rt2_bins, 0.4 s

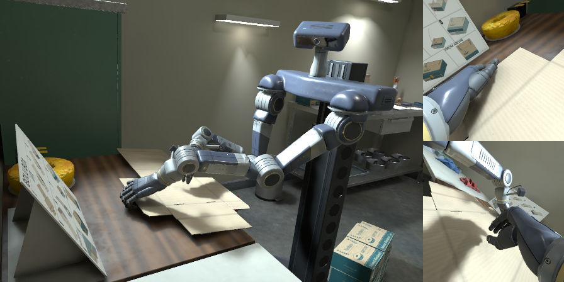R 528 -57 861, 38 43 -82, 55 61 57, 11, tips 15 34 125, 21 60 125, 4 60 125, -12 60 121, -28 63 109. L 712 -3 822, -1 -32 -95, -96 27 -8, 0, tips 65 -96 80, 23 -81 105, 4 -84 111, -13 -79 106, -31 -69 91. Base. Camera 993 968 1358, -45 -84 -29, -89 45 8

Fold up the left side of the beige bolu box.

0 136 129 110 128 128 128 226 128 128 128 128 128 128 128 128 128 128 128 128 128 128 128 125 129 132 128 128 128 255 128 128 128 128 128 128 128 128 128 128 128 128 128 128 128 128 128 128
